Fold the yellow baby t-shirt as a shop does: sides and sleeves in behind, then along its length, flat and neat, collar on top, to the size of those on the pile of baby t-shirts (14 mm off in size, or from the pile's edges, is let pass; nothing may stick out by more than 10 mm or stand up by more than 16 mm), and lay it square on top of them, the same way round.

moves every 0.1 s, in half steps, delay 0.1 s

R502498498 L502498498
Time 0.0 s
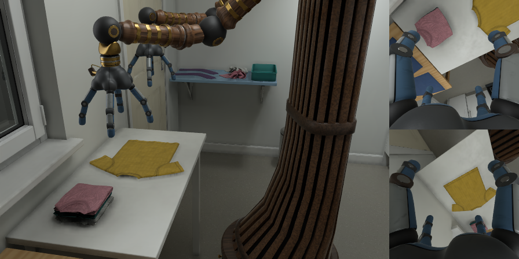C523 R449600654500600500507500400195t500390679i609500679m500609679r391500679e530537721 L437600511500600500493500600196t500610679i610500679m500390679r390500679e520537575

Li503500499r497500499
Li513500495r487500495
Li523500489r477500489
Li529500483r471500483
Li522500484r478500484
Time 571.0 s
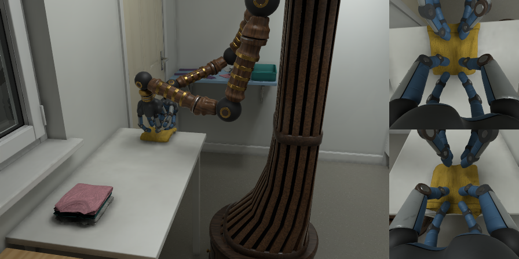C523 R457673676484557420438558554038t500471679i528500679m500529679r471500679e560595767 L449663652509594533585475546039t500529678i529500679m500471679r471500679e537619590

L488518502
L498524500
L502526500
Rm496512503r494504503 L502526498
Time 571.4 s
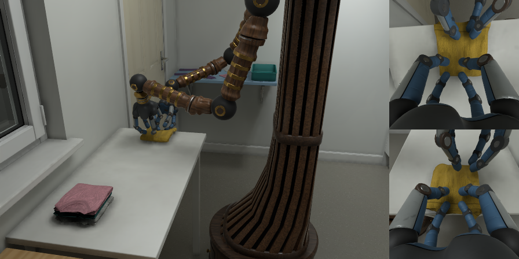C523 R457673676484558420438558554038t500471679i528500679m500529679r471500678e560595767 L445667653509594533585475546038t500529678i529500679m500471679r471500679e534618591

L499526496
L499524494
L501522492
Rr493504502 L501518494
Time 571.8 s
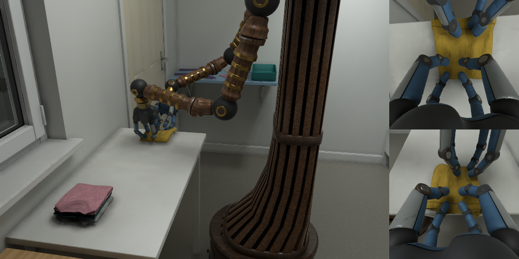C523 R457673676484557420438558554038t500471679i528500679m500529679r471500679e560595767 L444673652509594533585476546038t500529678i529500679m500471679r471500679e534618590

L501510496
Lm498497501
Rm495511504 Lm497497502
L504504497m497496502
Rr493504503 L504492497
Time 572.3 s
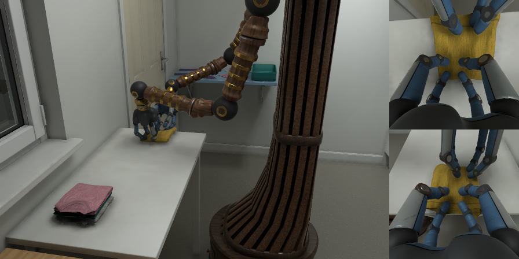C523 R457673676484557420438558554038t500471679i528500679m500529679r471500679e560595767 L444675652508594533585476546035t500529678i529500679m502474677r473501678e535618590

L502478498m496495503r497498501
L502468498m497495502r497498501
L500464500r499499500
L494468501m501501499r501501500
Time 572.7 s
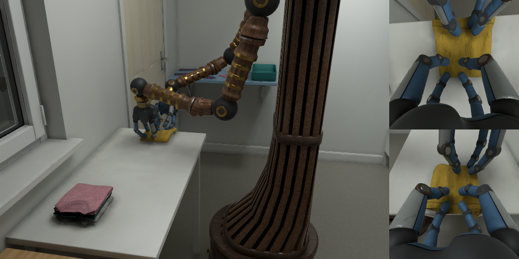C523 R457673676484557420438558554038t500471679i528500679m500529679r471500679e560595767 L444670652508594533585476547040t500529678i529500679m498469680r470499679e535618590

L486474504m502502499r501501500
L483490505
L483506505
Rr494504502 L490522502m500501500
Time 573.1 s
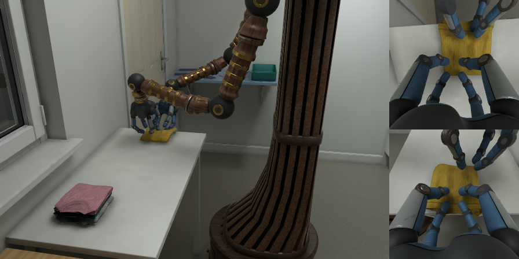C523 R457673676484557420438558554038t500471679i528500679m500529679r471500679e560595767 L441666653509594533585476547039t500529678i529500679m500470679r471500679e531617591

L498530498
L502530498
L501526496
Rm495511503 L499522496
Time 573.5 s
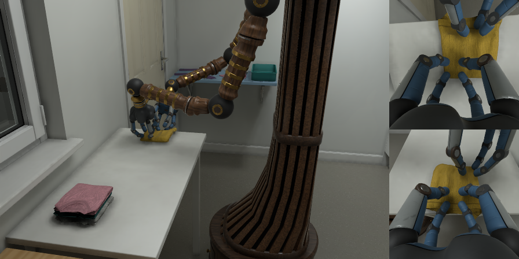C523 R457673676484557420438558554038t500471679i528500679m500529679r471500679e560595767 L440672653509594533585476546038t500529678i529500679m500471679r471500679e531616591

L501518496
Rr494503502 L502510498
L502506498
Lm499497501r497498501
hold
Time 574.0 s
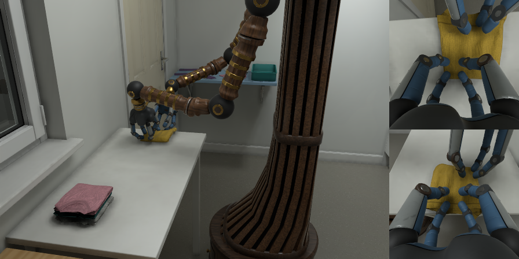C523 R457673676484557420438558554038t500471679i528500679m500529679r471500679e560595767 L440675653509594533585476547036t500529678i529500679m501474678r473502677e531617591

Lm498496502r496497502
hold
Lm498495502r495497502
Lm498495502r495496502
Lr495496503
Lm498494503r495496503
Rr493504502 Lr494496503
Lm498494503
Lr494496503
Lm498494503
Lr493496503
Lm498493503
hold
hold
Lr493495503
hold
Lm497492503r492495503
hold
hold
Lm498492503
hold
hold
hold
Lr492496503
hold
hold
hold
hold
Lm499492503
hold
hold
hold
Lm499491503r491496503
hold
hold
hold
Lm499492503
hold
Lm499493503
hold
hold
Rm494511503
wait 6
Lr492496503
Rm495511504r494504503
hold
L502506498m499494502
Rm495511503 L502494498
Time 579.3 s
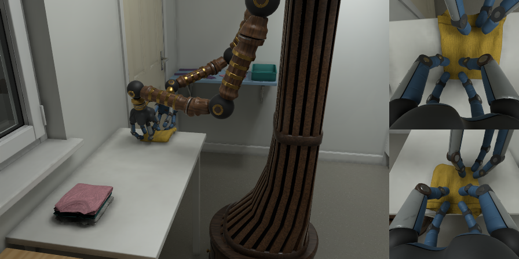C523 R457673676484557420438557554038t500471679i528500679m500529679r471500679e560595767 L440674653509594533585476547038t500529678i529500679m500471679r471500679e531617591

L501480496r492496503
L501470496r494497502
Rr494504502 L506464499m500501500r498499501
L522462501m501505498r505503498
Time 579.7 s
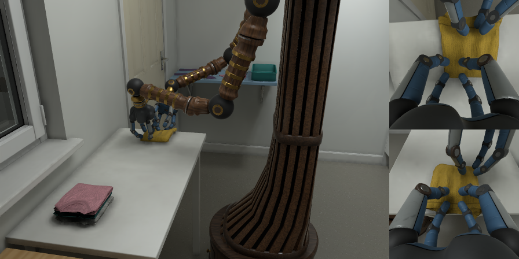C523 R457673676484557420438558554038t500471679i528500679m500528679r471500679e560595767 L440671652509594533585476547043t500529678i529500679m499466681r464496681e531617591

L541466502r507504497
Rr494504501 L557476501m501504499
L565486500
L566494496m500501500
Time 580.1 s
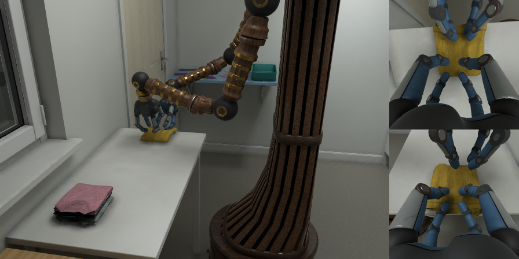C523 R457673676484557420438558554038t500471679i528500679m500529679r471500679e560595767 L448663653508594533585476547039t500529678i529500679m500470679r470500679e537618590

L556498495
L530500497
L508502499
hold
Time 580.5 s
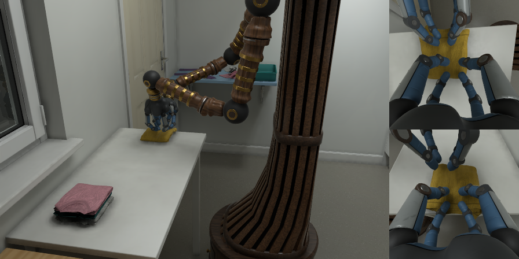C523 R457673676484557420438557554038t500471679i528500679m500529679r471500679e560595767 L459662653508594533585476547038t500529678i529500679m500471679r471500679e546621588

hold
L502498498
hold
L504502499494500503500
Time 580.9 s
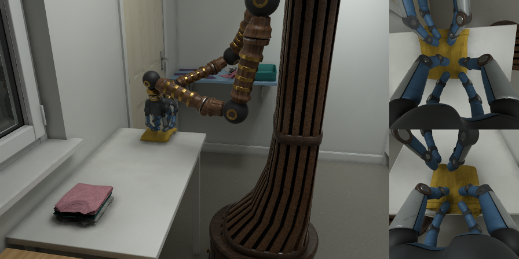C523 R457673676484557420438558554038t500471679i528500679m500529679r471500679e560595767 L459663653509594533585476547038t500529678i529500679m500471679r471500679e546621588

L508506499485500504500
Rr494503503 L514508498481500505500
L516510498479500505500
L516516498477500506500
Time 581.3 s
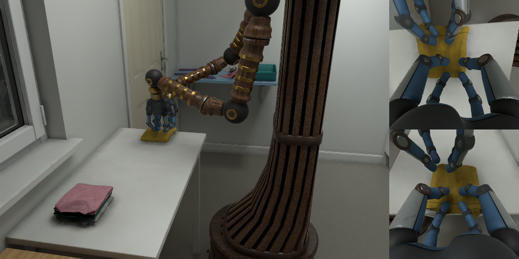C523 R457673676484557420438557554038t500471679i528500679m500529679r471500679e560595767 L460664652506597524586482548038t500529678i529500679m500471679r471500679e546621589

L512520500477500506500
L506522499481500505500
L504526499486500504500
L502530500492500503500
